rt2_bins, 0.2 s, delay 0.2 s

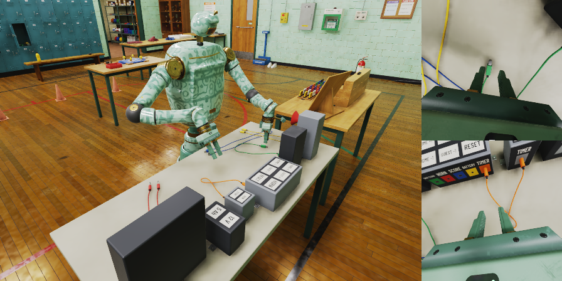R 454 -318 141, 56 1 -83, 1 -100 0, 30. L 481 109 58, 1 0 -100, 34 -94 1, 30. Base. Camera 1095 -1084 754, -59 66 -47, 75 66 -1

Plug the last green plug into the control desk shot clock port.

0 128 128 128 128 128 128 186 131 132 119 128 128 133 214 128 128 128
